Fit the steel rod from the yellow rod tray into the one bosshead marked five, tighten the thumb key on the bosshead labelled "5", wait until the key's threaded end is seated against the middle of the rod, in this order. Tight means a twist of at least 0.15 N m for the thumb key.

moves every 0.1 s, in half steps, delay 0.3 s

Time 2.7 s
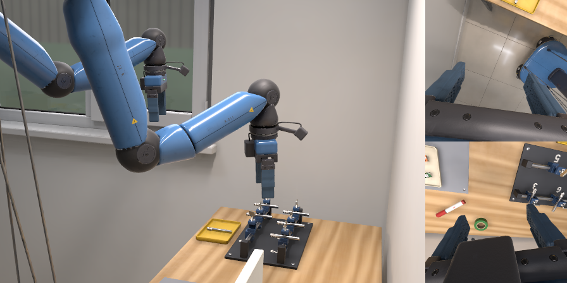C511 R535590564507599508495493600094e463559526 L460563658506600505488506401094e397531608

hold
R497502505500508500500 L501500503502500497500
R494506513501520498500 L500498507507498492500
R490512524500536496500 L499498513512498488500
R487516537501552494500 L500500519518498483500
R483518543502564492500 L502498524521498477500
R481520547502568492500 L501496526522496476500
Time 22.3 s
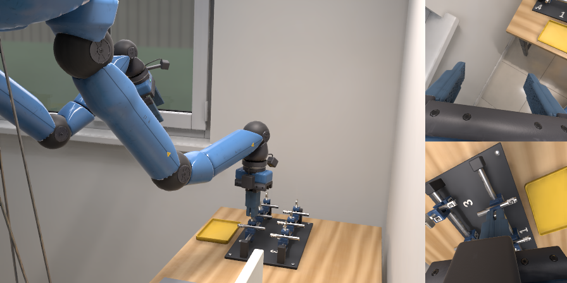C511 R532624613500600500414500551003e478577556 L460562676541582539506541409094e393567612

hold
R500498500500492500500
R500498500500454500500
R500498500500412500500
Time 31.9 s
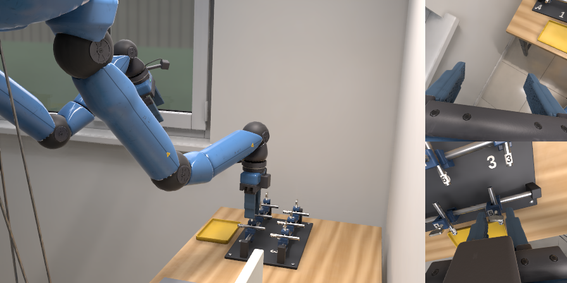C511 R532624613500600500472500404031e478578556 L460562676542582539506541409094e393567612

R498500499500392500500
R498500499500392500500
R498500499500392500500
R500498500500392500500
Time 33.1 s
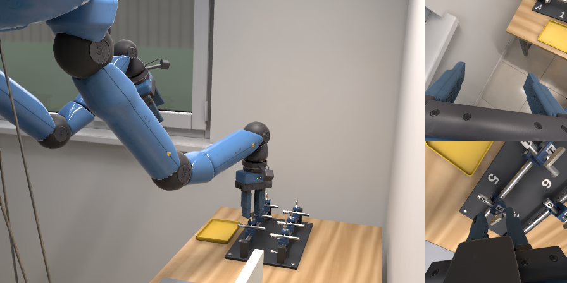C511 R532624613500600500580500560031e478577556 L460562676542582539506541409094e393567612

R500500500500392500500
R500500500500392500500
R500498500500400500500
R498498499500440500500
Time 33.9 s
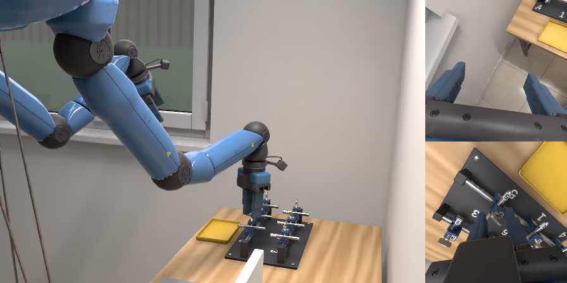C511 R532624613500600499445501583031e478577556 L460562676542582539506541409094e393567612

hold
R498500499500500500469
hold
hold
hold
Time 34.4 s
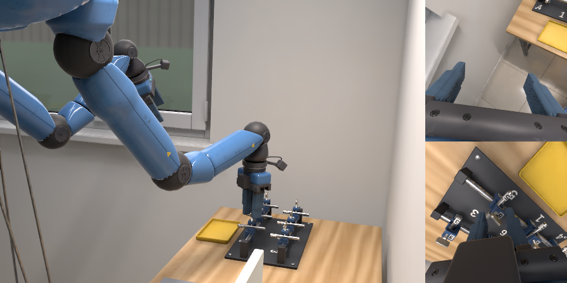C511 R532624613500600500444500583031e478577556 L460562676541582539506541409094e393567612

hold
hold
hold
hold
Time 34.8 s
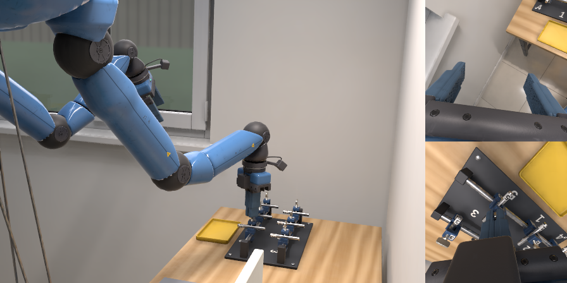C511 R532624613500600500443500582003e478577556 L460562676542582539506541409094e393567612

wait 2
R500500500498546499506
R500500500498592499500
R500500500500606500500
R500500500500608500500
R500500500500608500500
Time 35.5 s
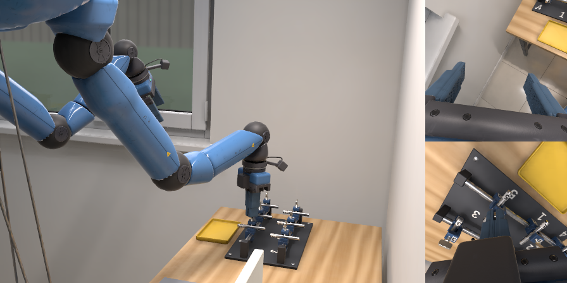C511 R532624613500600500456500590003e478577556 L460562676542582539506541409094e393567612

R500500500500608500500
R500500500500608500500
R499500497500608500500
R499500497499608502500
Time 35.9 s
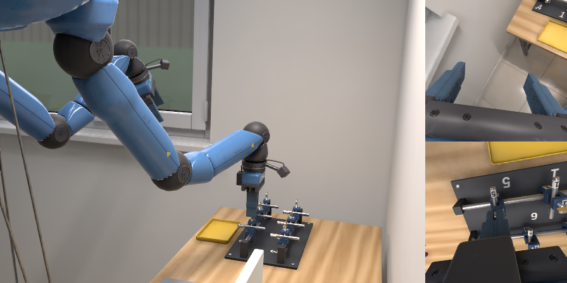C511 R532624613500600500537500593003e478577556 L460562676542582539506541409094e393567612

R499500497499608502500
R499500497500608500500
R499500497500608500500
R497500498499608502500
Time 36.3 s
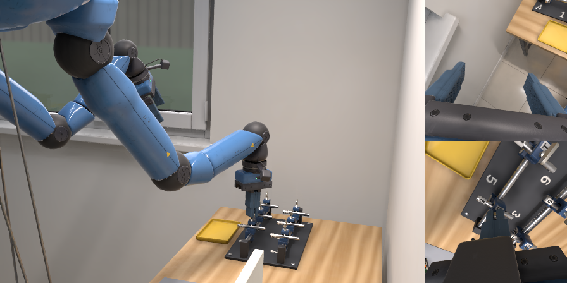C511 R532624613500600500594500535003e478577556 L460562676541582539506541409094e393567612

R497500498499608502500
R497500498499608502500
R497500498500608500500
R497500498500608500500
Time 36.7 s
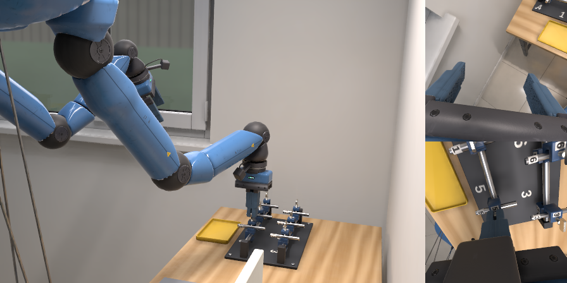C511 R532624613500600500589500454003e478577556 L460562676541582539506541409094e393567612

R497500498502606501500
R497500498502608501500
R496500500499608502500
R496500500499608502500
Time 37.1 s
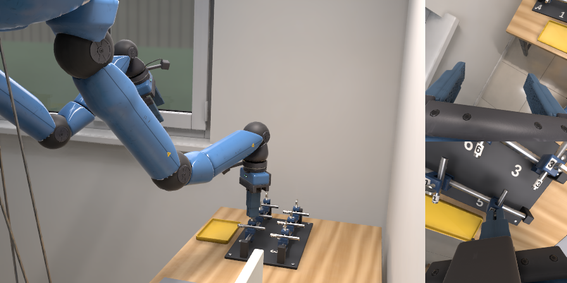C511 R533624613501600500525500403003e478577556 L460562676541582539506541409094e393567612

R496500500502608501500
R496500500502606501500
R497500501500608500500
R497500501500608500500
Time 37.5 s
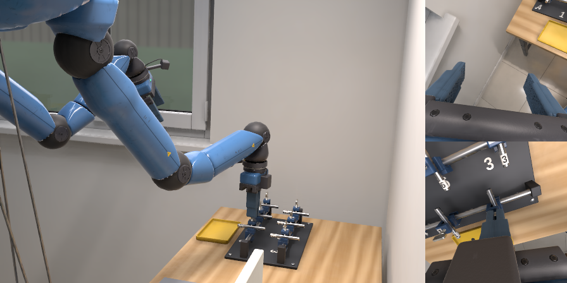C511 R533625613500600500445500416003e478577556 L460562676541582539506541409094e393567612

R497500501500608500500
R497500501500608500500
R499500502500600500500
R499500502500562500500
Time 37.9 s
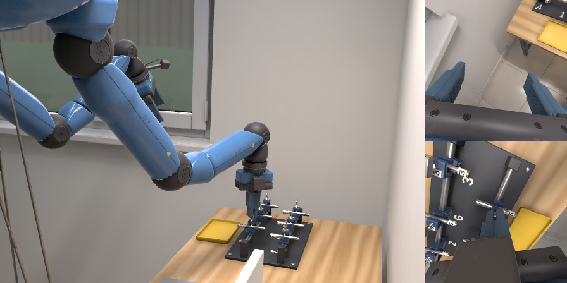C511 R532625613500600500401500484003e478577556 L460562676541582539506541409094e393567612

hold
hold
hold
R499500502500500500528
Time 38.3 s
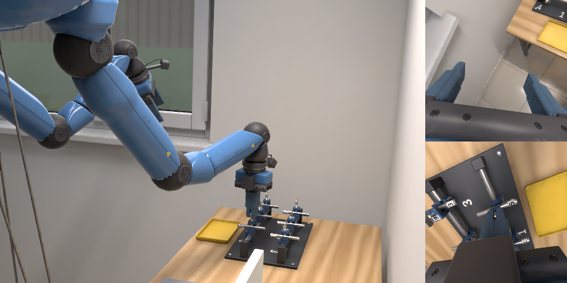C511 R532625613500600500413500550003e478577556 L460562676542582539506541409094e393567612

hold
hold
hold
hold
hold
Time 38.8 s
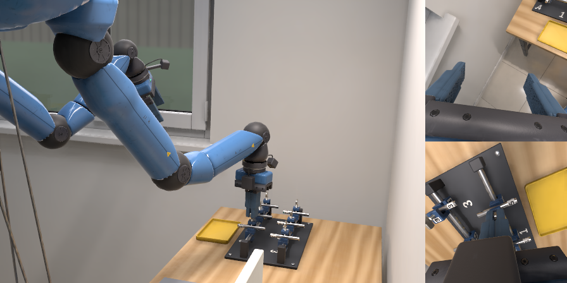C511 R532625613500600500414500551011e478577556 L460562676542582539506541409094e393567612

R501498498500476500500
R500498500500432500500
R498500499500402500500
R498500499500392500500
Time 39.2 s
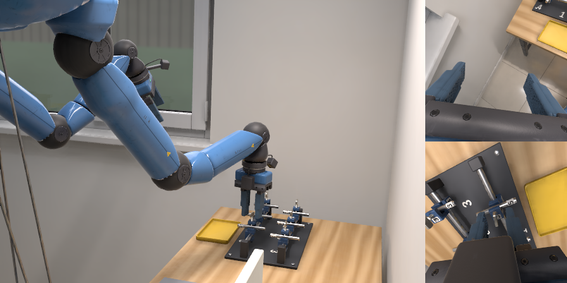C511 R532625613500600500414500551031e478577556 L460562676541582539506541409094e393567612

R500500500500392500500
R500498500502392501500
R500498500502392501500
R500500500500392500500
